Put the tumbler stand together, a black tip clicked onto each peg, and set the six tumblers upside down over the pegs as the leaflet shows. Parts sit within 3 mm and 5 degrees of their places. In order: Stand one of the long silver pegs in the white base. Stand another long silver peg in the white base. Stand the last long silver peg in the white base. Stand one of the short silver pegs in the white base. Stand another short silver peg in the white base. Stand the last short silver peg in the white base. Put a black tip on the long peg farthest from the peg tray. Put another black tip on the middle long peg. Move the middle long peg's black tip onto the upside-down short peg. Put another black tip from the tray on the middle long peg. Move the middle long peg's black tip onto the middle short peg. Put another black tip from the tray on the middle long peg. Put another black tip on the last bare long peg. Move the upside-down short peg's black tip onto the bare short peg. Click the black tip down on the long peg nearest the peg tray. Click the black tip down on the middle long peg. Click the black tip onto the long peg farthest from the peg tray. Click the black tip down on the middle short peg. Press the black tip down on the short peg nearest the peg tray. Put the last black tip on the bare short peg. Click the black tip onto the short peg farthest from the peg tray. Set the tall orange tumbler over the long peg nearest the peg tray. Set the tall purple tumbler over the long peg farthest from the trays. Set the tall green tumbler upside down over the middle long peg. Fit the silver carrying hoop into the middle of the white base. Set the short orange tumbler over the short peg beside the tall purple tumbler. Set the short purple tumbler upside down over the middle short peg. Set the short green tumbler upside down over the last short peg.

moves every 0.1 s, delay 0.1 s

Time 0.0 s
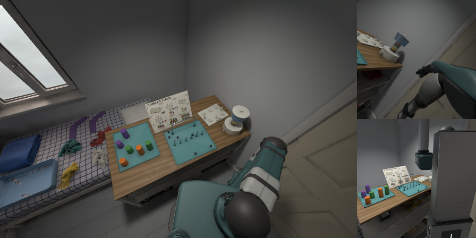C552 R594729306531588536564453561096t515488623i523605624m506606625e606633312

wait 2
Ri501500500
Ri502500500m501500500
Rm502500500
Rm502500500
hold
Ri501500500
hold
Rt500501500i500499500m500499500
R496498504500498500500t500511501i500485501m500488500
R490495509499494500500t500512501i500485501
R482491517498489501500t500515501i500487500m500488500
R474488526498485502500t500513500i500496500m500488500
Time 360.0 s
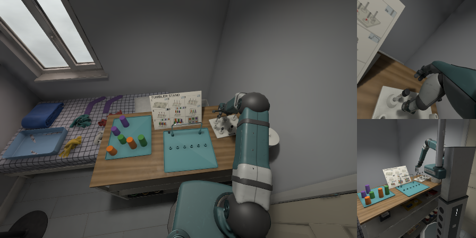C552 R584701419502600508523492597069t515505625i524589626m506590626e567584330

Rt500503500i500497500m500495500
R500500500500500500500t500503500i500497500m501495500
Rt500503500i500497500m501495500
Rt500503500i500496500m500495500
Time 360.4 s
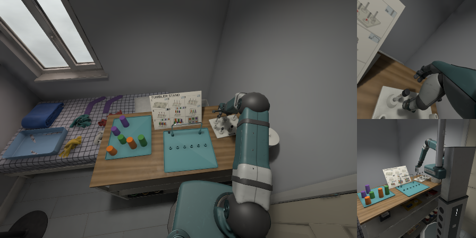C552 R584701419502600508523492597061t515508625i523585626m507584626e566584330

Rt500503500i500496500m500495500
Rt500504500i500496500m500495500
Ri500496500m500495500
Rt500504500i500495500m500494500
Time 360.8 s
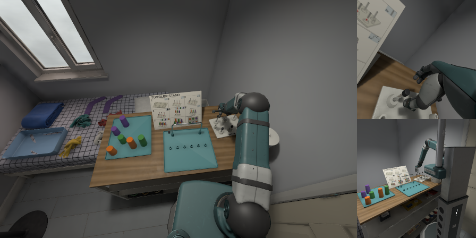C552 R584701419502600508523492597053t515512625i523581626m507579626e566584330

Rt500504500i500495500m500494500
Rt500504500i500495500m500494500
Rt500504500i500494500m500494500
Rt500504500i500494500m500494500
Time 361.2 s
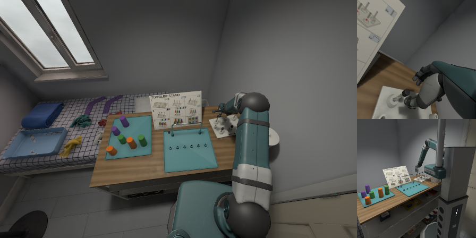C552 R584701419502600508523492597041t515517625i523574626m506571626e566584330

Rt500505500i500494500m500494500
Rt500505500i500494500m500494500
Rt500506500i500494500m500494500
Rt500506500i500494500m500494500
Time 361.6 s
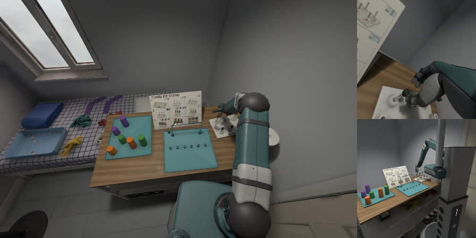C552 R584701419502600508523492597029t515521625i523568626m506564626e566584330

Rt500506500i500494500m500494500
Rt500506500i500494500m500494500
Rt500506500i500493500m500494500
Rt500506499i500493499m500494499
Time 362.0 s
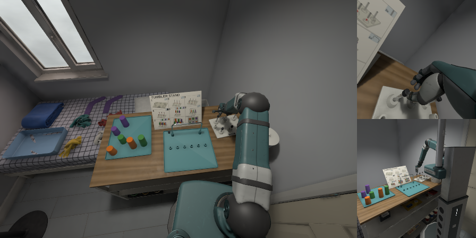C552 R584701419502600508523492597015t516528625i523560626m506557626e566584330

Rt499506499i500493499m500494499
Rt499506500i500494500
Ri500495500m500498500
Rt500504500i500497500
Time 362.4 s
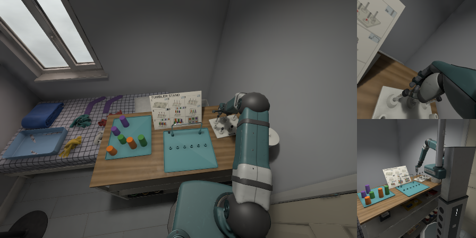C552 R584701419502600508523492597000t515536625i524552626m507550625e566584330

Rt500506500
Rt500506500
R500506500t500505500
R500514500t501504498i500498499m500498499
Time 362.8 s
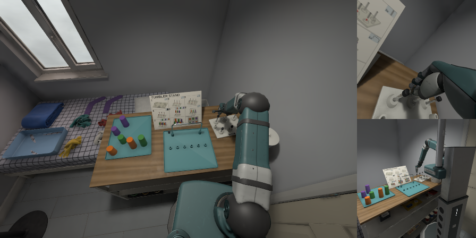C552 R584701419502600508523492597000t515540625i524551626m507551625e566584330

R500518500t501504498
R500517499t500503498
R501513499
R500513498t500507498i499495499m499496499
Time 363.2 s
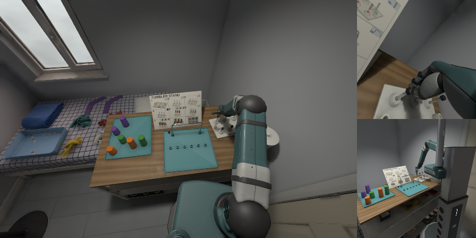C552 R584706420502600509523491597000t515540624i524550625m507550624e567589332

R500506499
R500496499
R507483502500502500500
R518472505500503500500t501506498i499499499m500499499
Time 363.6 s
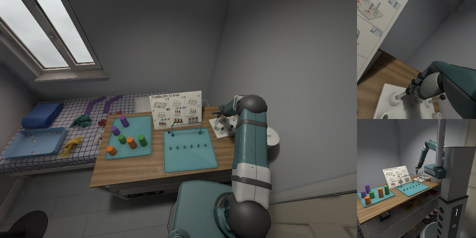C552 R584705419502600508523492597000t515541624i524548625m506549625e567588331

R531478506500505500500
R541491509500506500500t501507498i499498499m500498499
R539508510500506500500t501507498
R531521507500504500500
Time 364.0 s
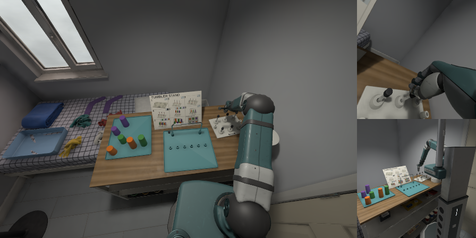C552 R599699423502600508531492595000t515542624i524549625m506550625e573589330

R518524503m500497498
R508520501501501500500t500502499i499499499m500499499
R502515500
R500513498500500500500t501504499i499496499m500497500
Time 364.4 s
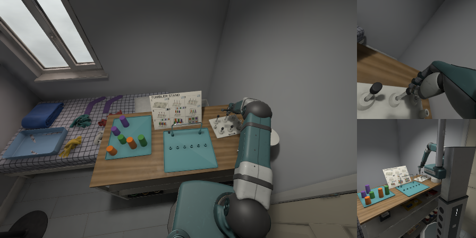C552 R605706425503600509533491594000t515541624i524550625m506549624e576597332

R500506498t501506498m500496500
R501495499
R508483502499501500500
R517472504500502500500t500505499i499500500m500500499
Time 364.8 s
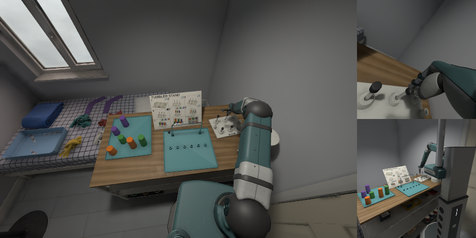C552 R605705424503600508533491594000t515541624i524548625m507548625e576595330

R530477506500504500500
R541491509500505500500
R539509510500505500500i499498499
R531521507501504500500i499498499
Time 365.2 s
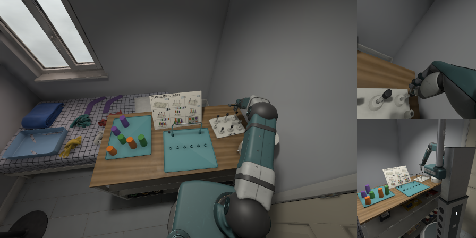C552 R619698427503600508539492592000t515541624i524550626m507550625e580596329

R518524503
R507521501t500503499i500499499
R502516500500500500500
R500513498t501504499
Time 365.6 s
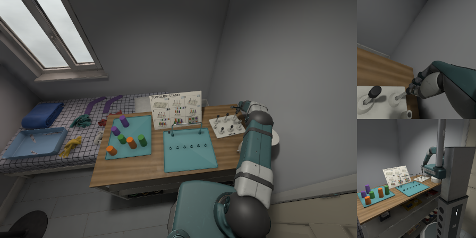C552 R625706430504600509541490590000t515541625i524549625m507549624e584610330

R499506498t501508497i499497499m499497499
R499495498
R496484491
R491474482
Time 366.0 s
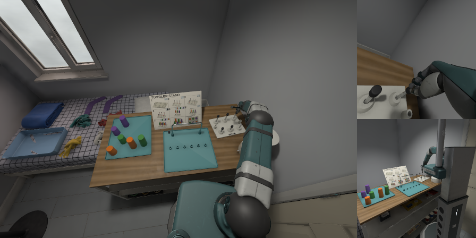C552 R625705428504600508542491591000t515542624i524550625m506549625e583608329

R484480469
R479495459
R478510455
R478519456
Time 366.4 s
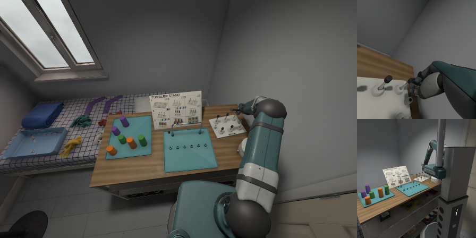C552 R618700414504600509541491591000t515542624i524550625m506549625e582589326

R481527462
R485532470t500502499i500498499m500499499
R491530481
R496525492
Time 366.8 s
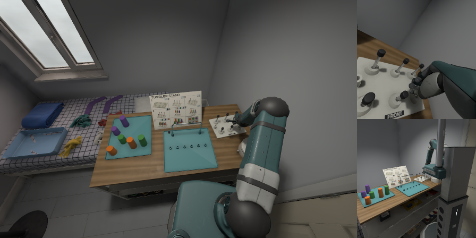C552 R611711399504600508541491591000t515542624i524550625m506550625e581585325

R499517498i499499500
R500511500
R500504499t501506498i499498499m500498499
R499495499t501508498i499498499
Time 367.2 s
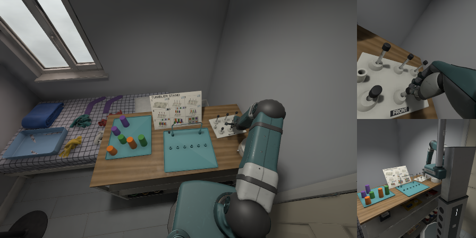C552 R610715399504600509541491591000t515541624i523549625m506549624e582589327

R493483498499499500500
R483472496500497500500
R470477493500495500500m500497499
R460491491500494500500
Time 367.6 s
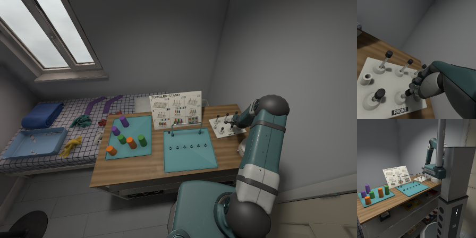C552 R605707398504600509539491592000t515542624i523550625m506550624e579583325

R461508492500494500500
R468520493499495500500
R481524495499497500500t501505498m500498499
R492522499t501502499i500498500m500499500
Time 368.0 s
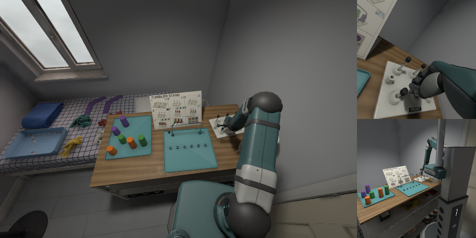C552 R591712394503600508531491595000t515542624i523550625m506550625e573580326

R498516501
R499512499t500504499m500499500
R499509498t501508497i499498499m500498499
R499502498
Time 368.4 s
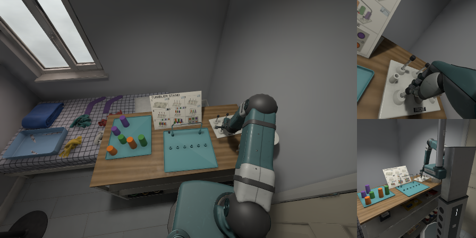C552 R590715395503600509531490595000t515541624i523548625m506549624e573585329

R499496499
R500490500
R501490500500500500500t501507498
R501495499
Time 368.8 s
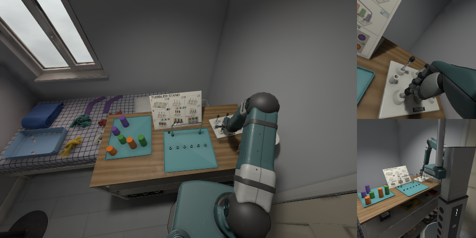C552 R590712394503600508531491595000t515542624i523549625m507549624e572582327

hold
hold
hold
hold
R505499490502502499500t500503499i500499499m500499500
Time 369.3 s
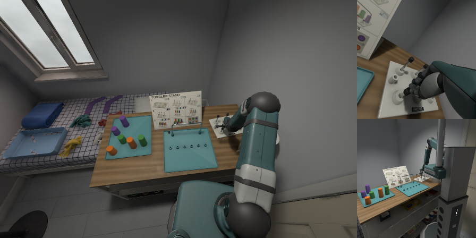C552 R590712394503600508531491595000t515542624i523549625m507549625e572581327

R512497479505503498500
R518497468508505497500t501503499m499500500
R521499462510507496500t501503499i500499500
R518500468509506496500
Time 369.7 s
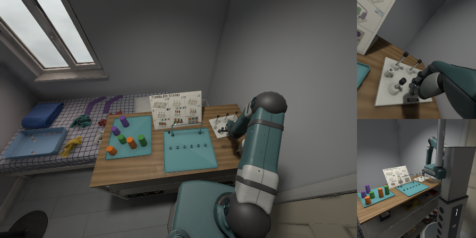C552 R595711384507598517536482592000t515542624i524550625m506550625e575579325

R513501478506504497500
R508502487
R505502493501502500500t500503499i499498499m500498499
hold
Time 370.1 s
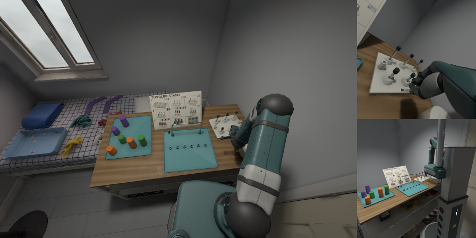C552 R600711376511597523540474588000t515542624i524550626m506550625e580580324

R501500499500500500500
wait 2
Rt501503499
R499500502
R495500510498498501500
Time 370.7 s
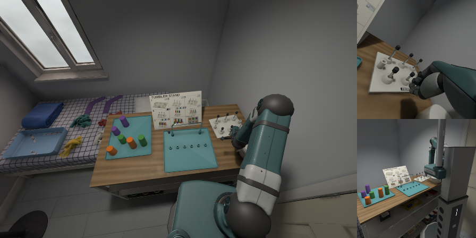C552 R600711376511597524540474588000t515542624i524550625m506550625e581581323

R489500520495496502500
R482500532492494503500
R479500539489493504500
R481501533491495504500
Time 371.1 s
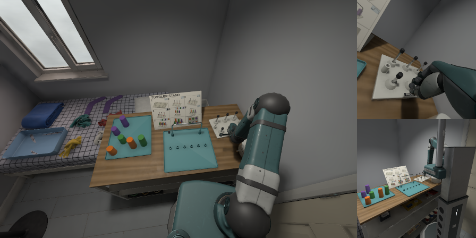C552 R596711383507598518536481591000t515542624i524550625m506550625e577580325

R486501522495497502500
R492501512498498501500
R496500507
hold
